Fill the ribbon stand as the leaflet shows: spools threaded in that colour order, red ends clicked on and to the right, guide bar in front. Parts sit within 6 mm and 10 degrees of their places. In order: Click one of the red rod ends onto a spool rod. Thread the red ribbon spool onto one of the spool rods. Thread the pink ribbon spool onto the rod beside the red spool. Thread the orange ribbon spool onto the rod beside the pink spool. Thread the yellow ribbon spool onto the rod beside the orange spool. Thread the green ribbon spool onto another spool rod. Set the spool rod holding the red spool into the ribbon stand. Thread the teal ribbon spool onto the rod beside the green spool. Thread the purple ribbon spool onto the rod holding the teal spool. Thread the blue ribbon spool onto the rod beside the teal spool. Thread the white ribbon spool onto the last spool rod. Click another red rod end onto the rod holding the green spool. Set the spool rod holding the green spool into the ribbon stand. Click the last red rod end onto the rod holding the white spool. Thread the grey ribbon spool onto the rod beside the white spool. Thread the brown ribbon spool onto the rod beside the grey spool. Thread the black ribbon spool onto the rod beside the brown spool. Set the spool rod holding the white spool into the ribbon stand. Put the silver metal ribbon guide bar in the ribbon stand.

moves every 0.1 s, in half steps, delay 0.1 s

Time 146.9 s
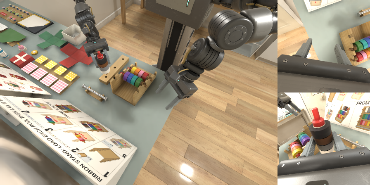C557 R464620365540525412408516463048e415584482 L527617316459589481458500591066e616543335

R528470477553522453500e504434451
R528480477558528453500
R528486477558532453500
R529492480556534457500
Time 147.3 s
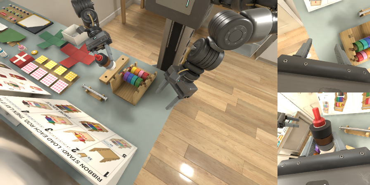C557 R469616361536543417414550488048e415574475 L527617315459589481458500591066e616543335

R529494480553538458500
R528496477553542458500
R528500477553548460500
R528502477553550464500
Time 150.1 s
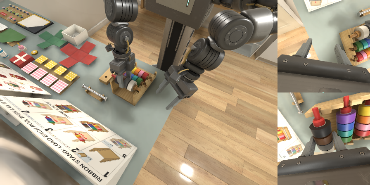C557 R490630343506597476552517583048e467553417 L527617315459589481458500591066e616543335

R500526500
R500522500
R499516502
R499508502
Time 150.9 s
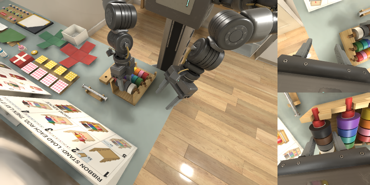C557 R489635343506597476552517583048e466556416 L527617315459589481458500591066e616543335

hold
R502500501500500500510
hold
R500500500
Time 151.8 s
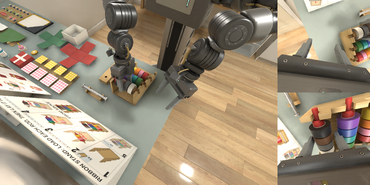C557 R490634343506597476552517583058e466556417 L527617315459589481458500591066e616543335

R479432513499500502500
R449440511499500506500
R419468506499500508468
R396498502498500510500
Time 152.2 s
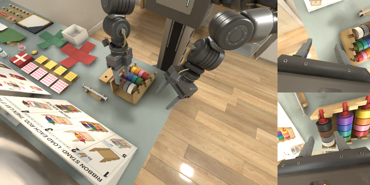C557 R483622345503597476552519583058e462547421 L527617316459589481458500591066e616543335

R383522499500500511500e470504518
R390540497500500511500
R399552497498500510500
R426560498499500508500
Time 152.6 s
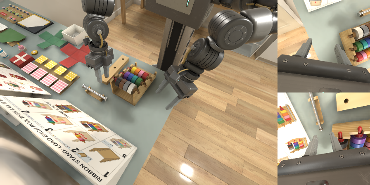C557 R463626345497597475550523583028e458549423 L527617315459589481458500591066e616543335

R450562500499500506500
R475554498
R490542498
R500524500
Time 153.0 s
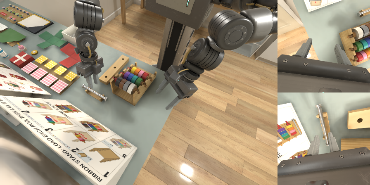C557 R451639345493597475549525583026e455558422 L527617315459589481458500591066e616543335

R502510501
hold
hold
R500504500
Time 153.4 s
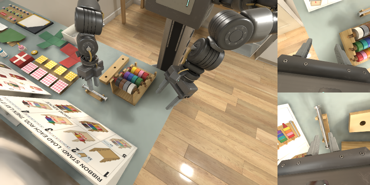C557 R451641345493596475549525583026e455559422 L527617315459589481458500591066e616543335

R496522494499504502500
R495540487499506502500
R495548487
R496540489500502500500
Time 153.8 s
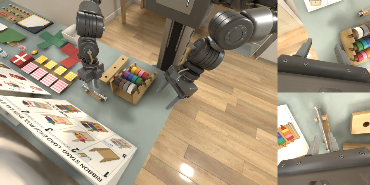C557 R450646343492596475551526582026e458564420 L527617316459589481458500591066e616543335

R499522493
hold
R500498500
R499500502500500500474
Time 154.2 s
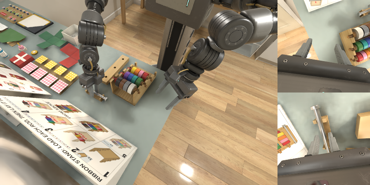C557 R450650342492596475552526582026e460567419 L527617315459589481458500591066e616543335

hold
hold
hold
hold
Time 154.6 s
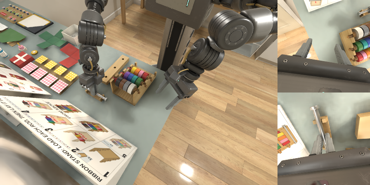C557 R450650342492596475552526582011e460567419 L527617315459589481458500591066e616543335

hold
R498474499
R500446500
R509412504
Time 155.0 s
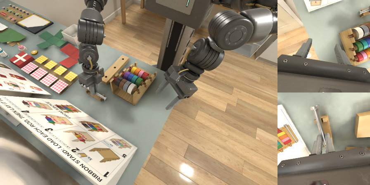C557 R450647342492596475552526582011e460566419 L527617315459589481458500591066e616543335

R522394514
R544392528498500499500e474418530
R570408544497500501500e471422535
R594442559497500501500e472444534
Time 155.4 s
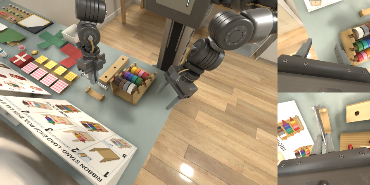C557 R456627346491596473552527581011e456552423 L527617315459589481458500591066e616543335

R609476565497500501500e486458522
R616508569497498501500e498472510
R615528570497498501500e511488496
R615540570499500502500e521508483
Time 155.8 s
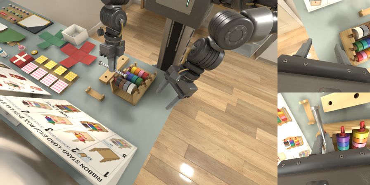C557 R478623359490595471551530581011e452542428 L527617315459589481458500591066e616542335

R613542567497500501500e538504473
R611546566497500501500e554496467
R602544562497500501500e559502465
R586542553499500502500e557516464
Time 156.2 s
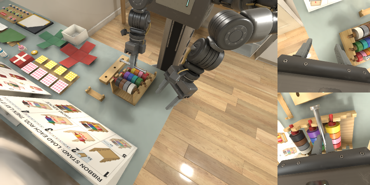C557 R502633374488594468551533580011e462543422 L527617315459589481458500591066e616543335

R569540541499498502500e551522468
R544536524
R523530512
R507518503
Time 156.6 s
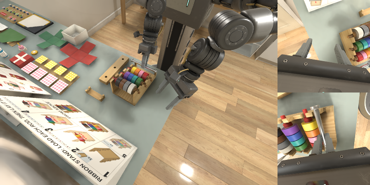C557 R513640379487594468550534580011e470547417 L527617315459589481458500591066e616543335

hold
R500500500
hold
hold
R500504500
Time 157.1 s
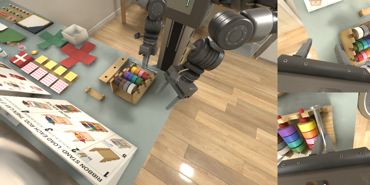C557 R513641379488594468550534580011e471548416 L527617315459589481458500591066e616543335

R500508500
R502516501
R502518501
R500522500
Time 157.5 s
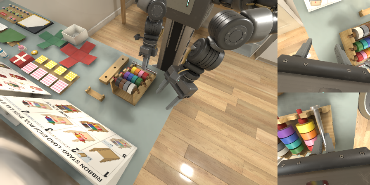C557 R513644379487594468550534580011e471550416 L527617315459589481458500591066e616543335

R500524500
R500522500
R500516500498500499500
R500508500
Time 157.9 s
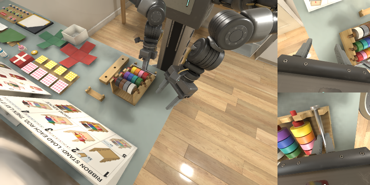C557 R513649379487594468550534580011e471554415 L527617315459589481458500591066e616543335

R500504500
hold
hold
R500500500500500500510
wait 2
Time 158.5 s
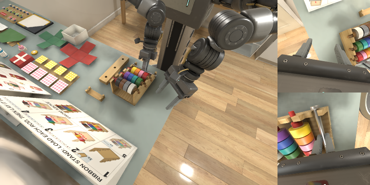C557 R513649379487594467550534580011e471554415 L527617315459589481458500591066e616543335

hold
hold
hold
R500488504
R503468512
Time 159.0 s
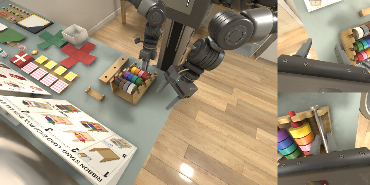C557 R513649379487594467550534580021e471554415 L527617315459589481458500591066e616543335

R497438521e500432515
R485412528e495396531
R465394530e472390549
R448394529e451406562
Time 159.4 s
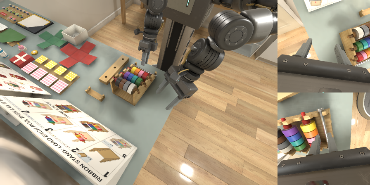C557 R512635384487594467550535579021e471542418 L527617315459589481458500591066e616543335

R441404524501500498529
R445420520
R458440516
R469458510
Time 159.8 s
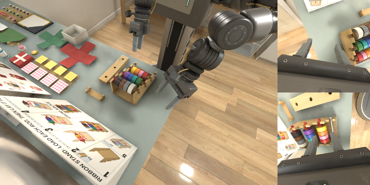C557 R500616389488594467550534579050e458524433 L527617316459589481458500591066e616542335

R482474505
hold
hold
hold
